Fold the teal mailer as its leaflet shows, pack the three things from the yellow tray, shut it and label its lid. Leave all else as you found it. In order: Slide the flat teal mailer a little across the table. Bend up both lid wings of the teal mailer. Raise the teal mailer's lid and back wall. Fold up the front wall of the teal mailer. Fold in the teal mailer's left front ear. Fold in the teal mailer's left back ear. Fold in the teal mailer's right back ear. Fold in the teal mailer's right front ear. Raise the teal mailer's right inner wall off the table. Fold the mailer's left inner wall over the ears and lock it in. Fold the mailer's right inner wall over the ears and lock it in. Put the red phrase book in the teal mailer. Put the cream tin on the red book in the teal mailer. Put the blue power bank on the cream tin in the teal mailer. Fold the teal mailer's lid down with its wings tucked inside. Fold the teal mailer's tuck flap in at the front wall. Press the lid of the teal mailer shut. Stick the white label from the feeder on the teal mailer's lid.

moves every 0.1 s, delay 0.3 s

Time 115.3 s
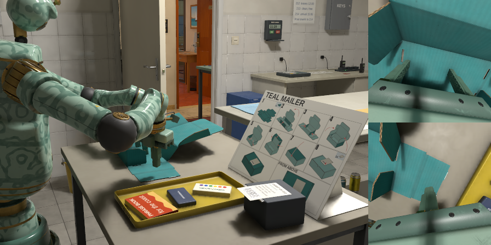C514 R480607541502599513577507436000e461556464 L458615608510599504539499408096e397570651

R518510491492523501500
R511519495494514500500
R505515498496506499500
hold
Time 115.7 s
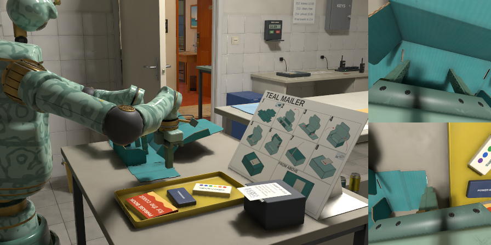C514 R489608537501600500543500410000e464553469 L458615608510599504539499408096e397570651

hold
R500500500
R500502500
R500509499
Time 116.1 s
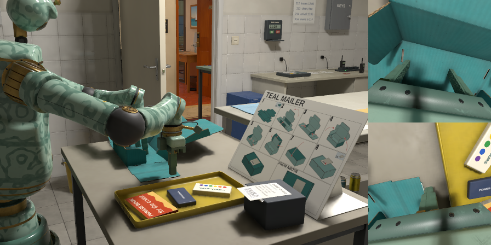C514 R491612536502600496538496408000e465555470 L458615608510599504539499408096e397570651

R499516499500501500500
R498515501
R498510503
R497505507
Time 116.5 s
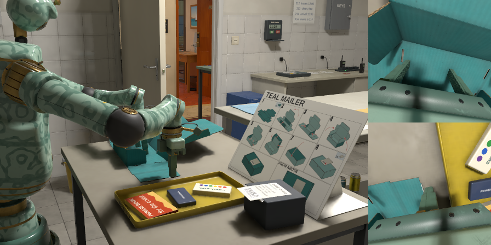C514 R490616536502600496538496408000e464556470 L458615608510599504539499408096e397570651

R496505510
R496504510
R497503508
R498501506
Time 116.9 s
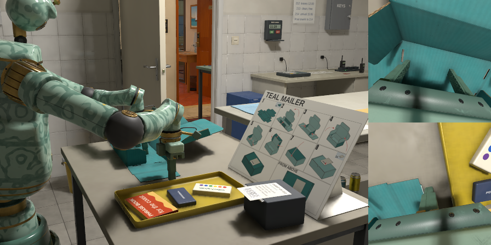C514 R490617537502600496538495408000e464557471 L458615608511599504539499408096e397570651

R498500506
R498498506
R498494506
R498489506
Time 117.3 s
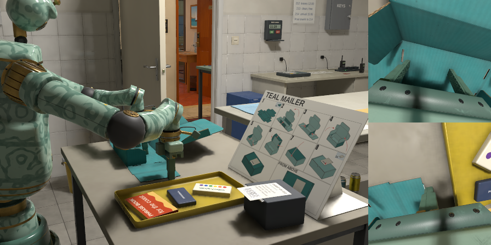C514 R489617537502600495537495407000e465557472 L458615608510599504539499408096e397570652

R498484507
R497481508
R496477509
R495475511e504492505
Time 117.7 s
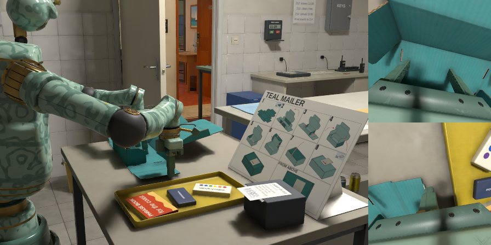C514 R489613538502600495537495407000e465555473 L458615608510599504539499408095e397570652

R495474513 Le498507496
R495476514
R495480514
R495484514
